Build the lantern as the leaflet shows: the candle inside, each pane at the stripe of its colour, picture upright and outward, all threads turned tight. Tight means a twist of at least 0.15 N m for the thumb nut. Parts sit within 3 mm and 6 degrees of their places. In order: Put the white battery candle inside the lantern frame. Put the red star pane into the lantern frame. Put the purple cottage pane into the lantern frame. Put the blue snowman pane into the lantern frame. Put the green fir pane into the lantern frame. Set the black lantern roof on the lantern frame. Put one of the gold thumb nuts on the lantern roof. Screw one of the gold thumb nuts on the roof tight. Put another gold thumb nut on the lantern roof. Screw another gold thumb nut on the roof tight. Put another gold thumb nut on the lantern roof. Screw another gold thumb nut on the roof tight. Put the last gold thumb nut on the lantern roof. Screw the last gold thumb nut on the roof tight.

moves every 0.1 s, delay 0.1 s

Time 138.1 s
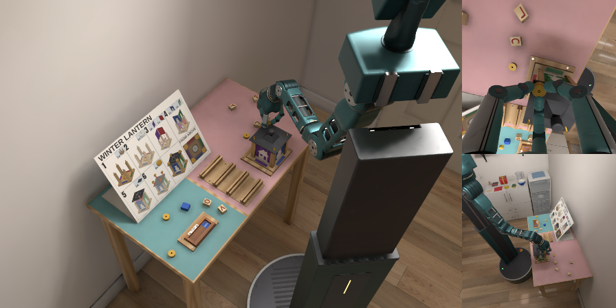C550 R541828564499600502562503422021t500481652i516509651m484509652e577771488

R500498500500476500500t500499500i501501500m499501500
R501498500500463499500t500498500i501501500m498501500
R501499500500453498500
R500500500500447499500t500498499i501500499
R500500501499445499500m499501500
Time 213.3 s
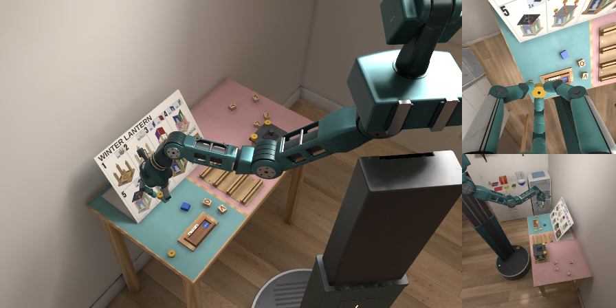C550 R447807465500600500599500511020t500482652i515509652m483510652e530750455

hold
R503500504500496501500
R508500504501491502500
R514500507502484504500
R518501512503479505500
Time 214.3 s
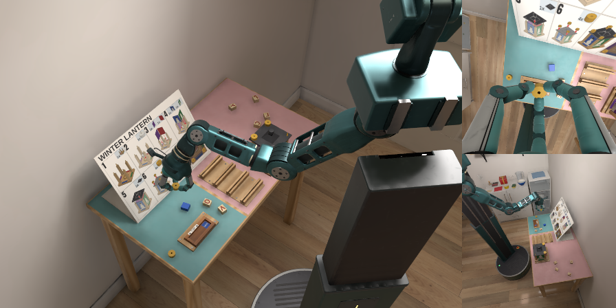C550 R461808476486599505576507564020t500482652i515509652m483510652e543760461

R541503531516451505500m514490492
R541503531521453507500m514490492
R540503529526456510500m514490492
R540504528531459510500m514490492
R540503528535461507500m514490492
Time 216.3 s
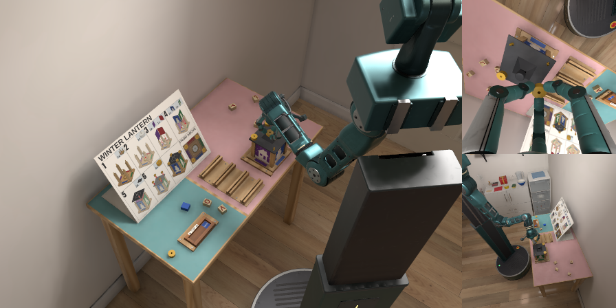C550 R540812537489599513436503423020t500483652i515509652m483510652e575771465

R531502527496463492500m514490492
R524504523497470494500m514490492
R519507517497477496500m514490492
R512511509498486498500m514490492
R505512503m514490492
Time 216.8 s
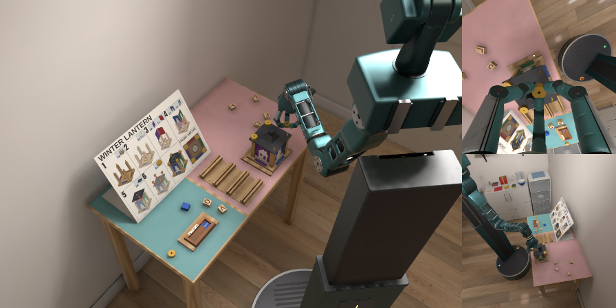C550 R558814550500600500500500400020t500483652i515509652m483510652e579770472

R501509500m514490492
Rm514490491
Ri485492492m514490491
Rm514490492
Ri485492492m514490492
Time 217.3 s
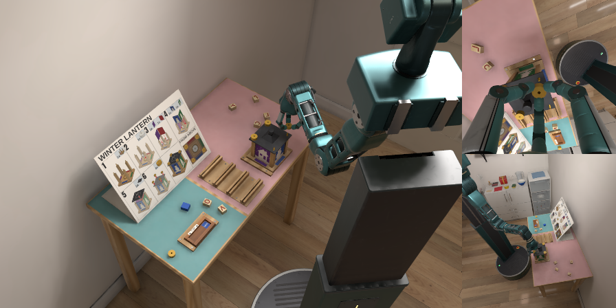C550 R559818551500600499505499400019t500482652i515509652m483510651e580770472

Rm514490492
Rm514490492
Rm514490492
Rm514490492
Rm514490492
R500501500m514490492
R500507500m514490492
R500513500501500499500m514490492
R500516499m514490492
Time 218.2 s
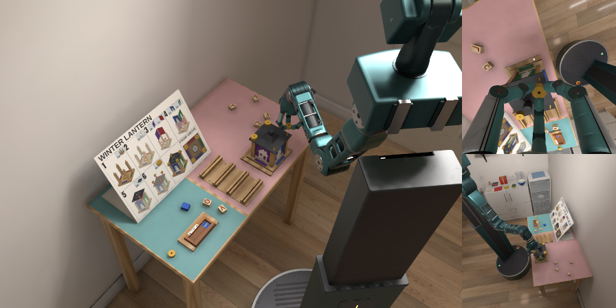C550 R559818551500600499505499400019t500482652i515509652m483510651e580770472

R500516499m514490492
R500513500m514490492
R500509501m514490492
R500506501m514490492
R500505500m514490492
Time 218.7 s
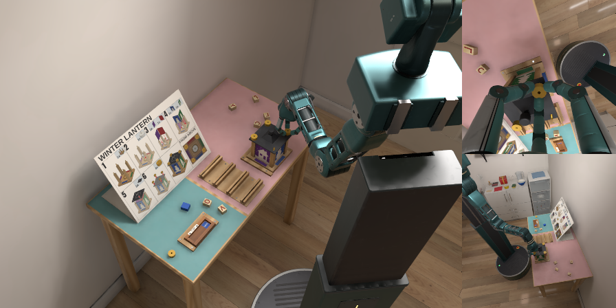C550 R559825551501600500505500400019t500482652i515509652m483510651e580770471

R500504500m514490492
Rm514490492
Rm514490492
Rm514490492
Rm514490492
Rm514490493
R500501500m514490493
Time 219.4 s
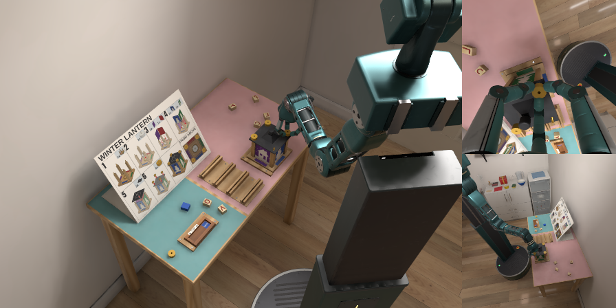C550 R559827551501600500505500400019t500483652i515509652m483510651e580770471

R501502500500501501500m514490492
R501503500500507502500m514490492
R501503500500515501500m514489492
R500502499500527500500m514489492
R500501499500543500500m514489492
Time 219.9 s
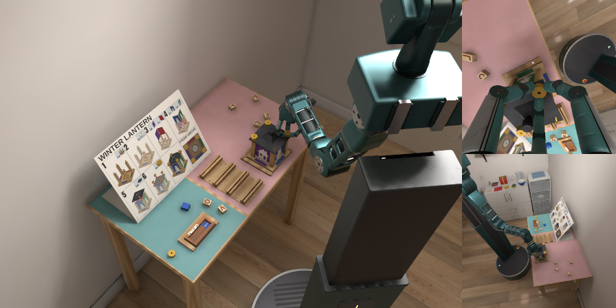C550 R559828551500600500491500400020t500483652i515509652m483510652e580770471

R500501499500555500500m514489492
R500501499500560500500m514489492
R500501499500561500500m514489492
R499501499500562501500m514489492
R499501499500562501500m514489492
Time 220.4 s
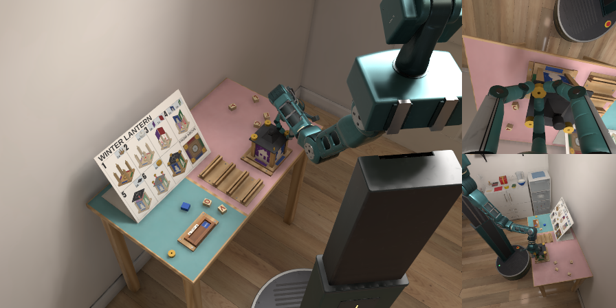C550 R559828551499600501412500452020t500482652i515509652m483510652e573765480

R499501499499562501500i486492493m514489492
R499501499499561501500m514489492
R499501500499561501500m514489492
R499501500499561501500m514489492
R499501500499562501500m514489492
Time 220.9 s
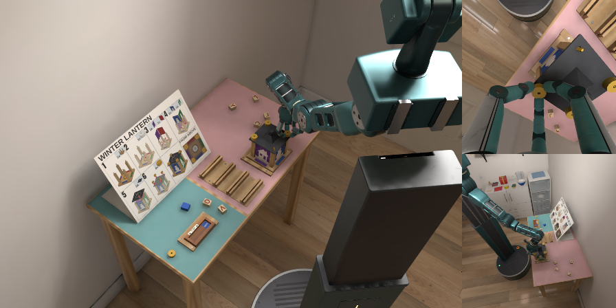C550 R559828550499600502411498546019t500482652i515509652m483510652e567751499

R499501500499562501500m514489492
R499500500499562501500m514489492
R499500500499562502500m514489492
R499501500500561502500m514489491
R499501500500561502500m514489491
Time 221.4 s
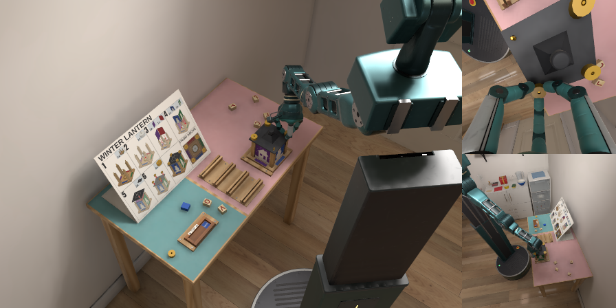C550 R559828551500600501511499599020t500483652i515509652m483510652e573742509

R500501501500561501500m514489491
R500501501500562501500m514489491
R500501501501562501500i485492492m514489492
R500501501501562501500i485492492m514489492
R500501501501562501500i485492492m514489492
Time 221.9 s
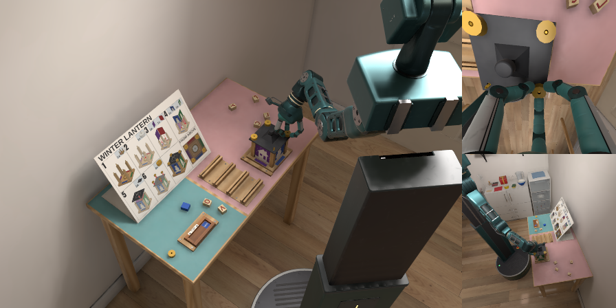C550 R559828551500600501593499537020t500483652i515509652m483510651e582758494

R500501500501562501500t499512494i485492492m514489492
R501501500501562501500t499512494i485492492m514489492
R501501500501560501500t499512494i485492492m514489492
R501500500501557500500t499512494i485492492m514489492
R501500500501550500500t499512494i485492492m514489492
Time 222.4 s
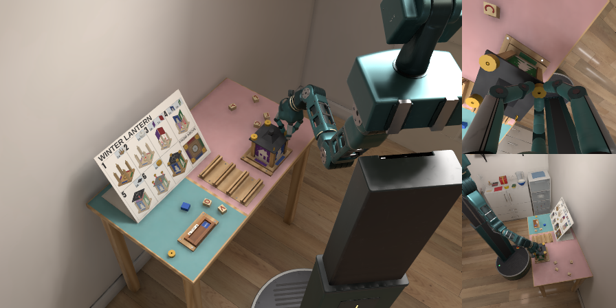C550 R559828551499600500577501436020t500483652i515509652m483510651e584768476

R500500500502531500500t499512494i485492492m513489492
Rt499512494i485492492m514489492
R500500501501502499500t499512494i485492492m514489492
Rt499512494i485492492m513489492
Rt499512494i485492492m514489492
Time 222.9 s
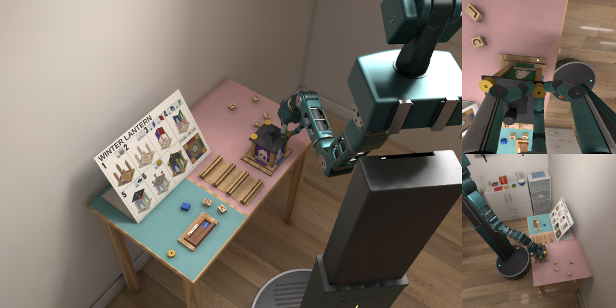C550 R559828551499600501548501412020t500483652i515509652m483510651e583770471

Rt500509496i489494495m510492495
R500499500501498500500t500502499i497498499m503498499
R500499500500494500500t500499500i501500500m499500500
R500498500500484500500t500499500i501501500m499501500
R500497500500473499500t500498500i501501500m498501500
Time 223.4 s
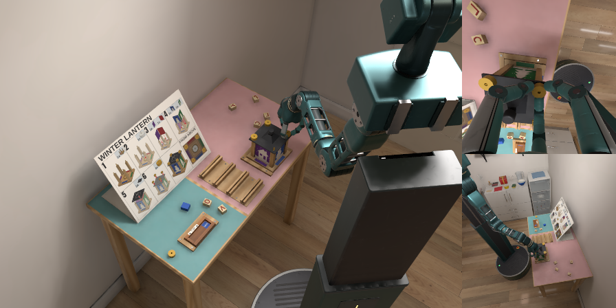C550 R559828551499600501553501415023t500481652i517510653m482510652e583770471

R500497500500458499500t500498500i502501500m498501500
R500497500500446499500t500497499i502501499
R500498500500440500500
R500499501500439500500t500498500i503502500
R500499501500439500500t500498501m499501500
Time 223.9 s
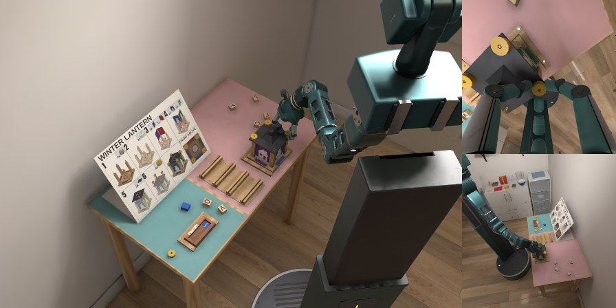C550 R559827551500600501599500484028t500478651i519511652m480511652e584767480

R500499500500439499500
R500499500500439499500
R500499500500439499500t500499500
R500499500499439499500
R500499500499440498500m499500500
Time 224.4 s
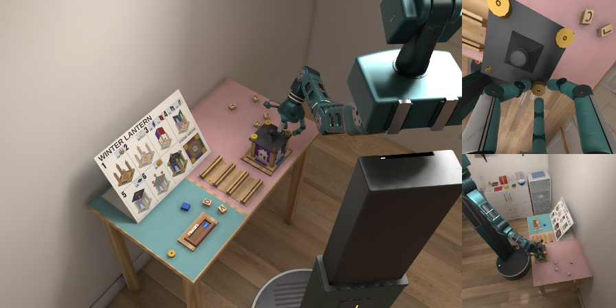C550 R559827551499600502561499579032t500476652i521512652m479512652e581755498

R499499500500439499500
R499499499500439499500
R500499499500439499500
R500499500501439498500
R500500500501439498500
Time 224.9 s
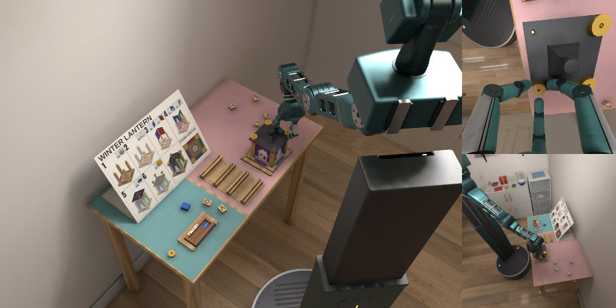C550 R559826551498600501460499592033t500475652i521512652m479512652e571743508

R499501500501439498500
R500501500501439499500
R500501500501439499500
R500500499501439499500
R500500499502439499500
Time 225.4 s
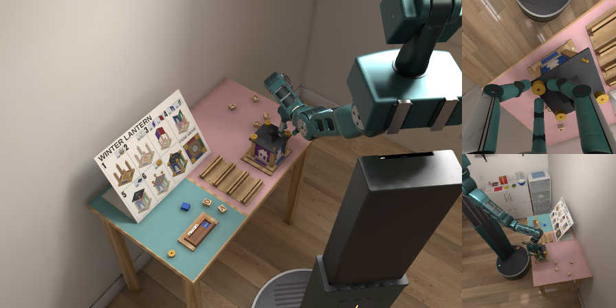C550 R559826551499600500402499519033t500475652i521512652m479512652e568755494

R500501499502439499500
R501502500501439499500
R500502500501439499500
R500502500501440500500
R500502500501442500500
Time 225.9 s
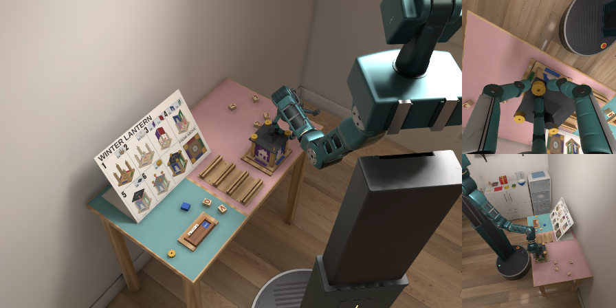C550 R559827551500600500446500416033t500475652i521512652m479512652e575767477

R500502500501446500500
R500501501502464501500
R500501501501485501500
hold
hold
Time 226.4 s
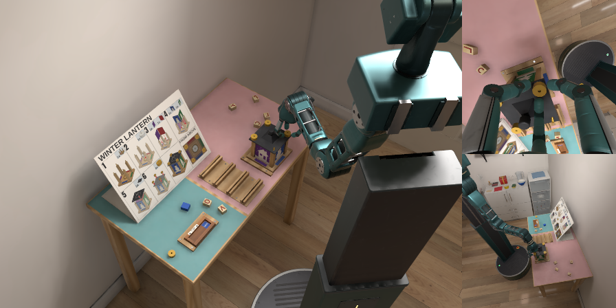C550 R559828551500600501505501400033t500475652i521512652m479512652e581770470

hold
hold
R501500499
R501500498
hold
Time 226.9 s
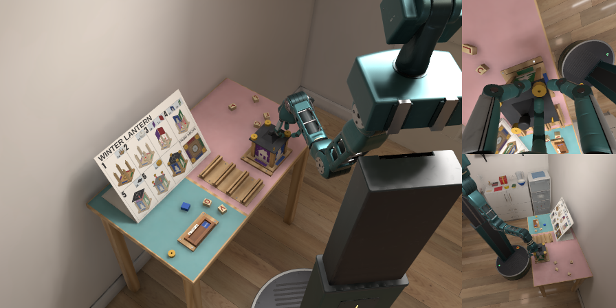C550 R559828551500600501505501400033t500475652i521512652m479512652e581770470

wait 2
R500499501t500504500i496497500m504498500
R500499501500501500500
R500499501500503500500t500504500i495497500
R500500500500505500500t500501500i498499499m501500500
R499500500500510500500t500508497i490494495m509495496
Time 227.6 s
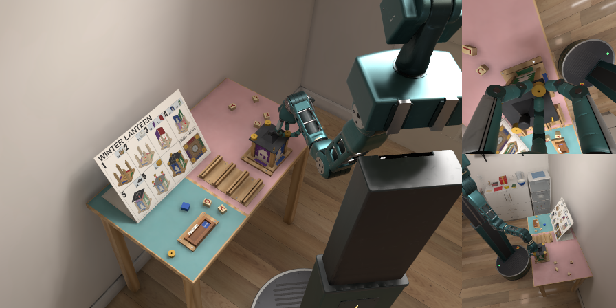C550 R559827551500600501503501400025t500479652i518510653m482511652e581770470

R499500500500516500500t500514493i482489489m518490490
R500500500500526500500t500510496i487493494m512493494
R500500500500535501500t500510495i486492492m513493493
R499500500500546501500t500512495i484490491m515491492
R499500500499554500500t500514493i481489489m517490490
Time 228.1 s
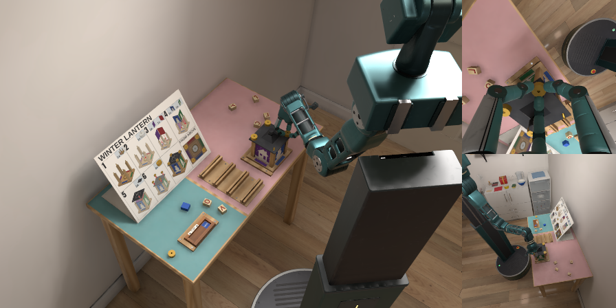C550 R559828551499600501467501405020t500481651i515509651m484509651e578769472

R499500500499558500500t500516492i479488487m520489488
R499500500499558500500t500518491i477487485m522488486
R500500500500559501500t500519491i477486485m522487486
R500499500500559501500
R500500500499559501500t500518491
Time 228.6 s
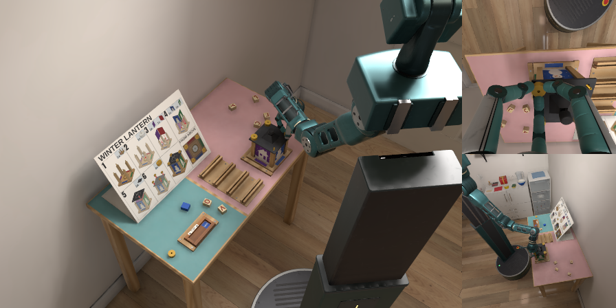C550 R559828551499600501406500465019t500482651i515509651m485509651e570761486

R500500500498558501500
R500500500499558501500t500516492i479487487m520488488
R500500500499558501500
R500500500499558501500t500515492i480488488m519489489
R500500500499559501500
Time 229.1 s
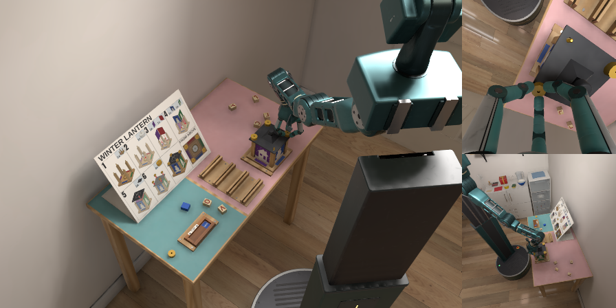C550 R559828551500600502422498563019t500482651i515509651m485509651e568746504

R500500500499559501500
R500500500500559501500t500515493i481488488m518489489
R500500500500558501500m519489489
R500500499500558502500t500515492
R500500499500558502500
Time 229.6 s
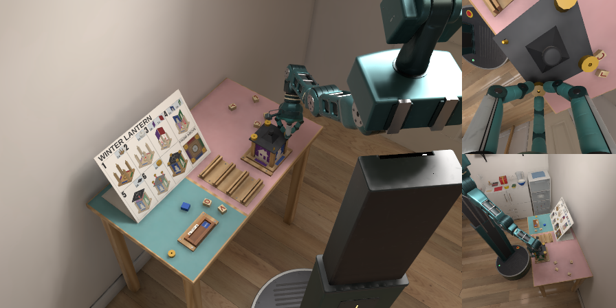C550 R559828551501600502515498599019t500482651i515509651m485509651e576746507

R500500499500558501500
R500500499500559501500
R500501499500559501500t500516492i479487487m520489488
R500501499500558501500
R500500499500558501500
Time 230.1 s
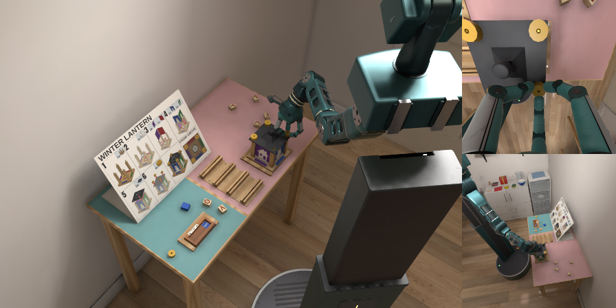C550 R559828551500600501596499528019t500482651i515509651m485509651e584761490

R500501499501559501500
R500501499501559500500
R500501499501557500500
R500501499501554500500
R499500500501536500500
